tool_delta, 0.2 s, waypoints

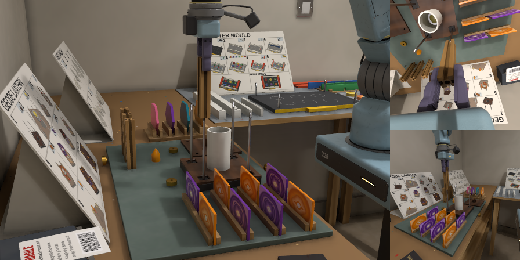R 21 121 856, 0 100 0, 26 0 -96, 21. Base. Camera 406, 0 29 96, 100 0 0

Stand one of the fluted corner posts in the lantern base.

R500500519500500500479 B500500500
